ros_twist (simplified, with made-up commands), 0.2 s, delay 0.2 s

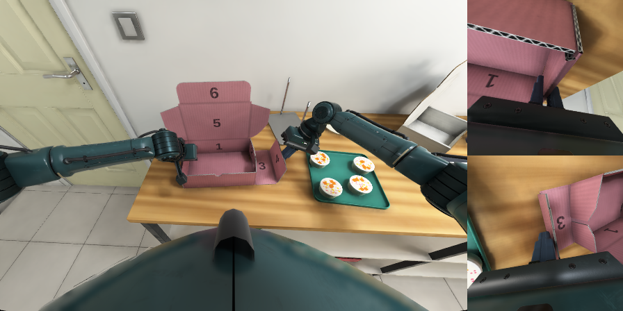R 524 -175 46, -3 44 -90, -5 90 44, 0. L 527 173 47, 54 3 -84, -6 100 0, 8. Base. Head 0 49. Camera 106 -1 534, 66 0 -75, 0 -100 0

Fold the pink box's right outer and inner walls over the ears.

right_twist: {linear: {x: -0.001, y: 0.019, z: 0.068}, angular: {x: 0.05, y: -0.29, z: -0.13}}
right_gripper: {position: 0.001}
left_twist: {linear: {x: 0.000, y: 0.000, z: 0.000}, angular: {x: 0.00, y: 0.00, z: 0.00}}
left_gripper: {position: 0.001}
cmd_vel: {linear: {x: 0.000, y: 0.000}, angular: {z: 0.00}}
head: {pan: 0.00, tilt: 0.00}
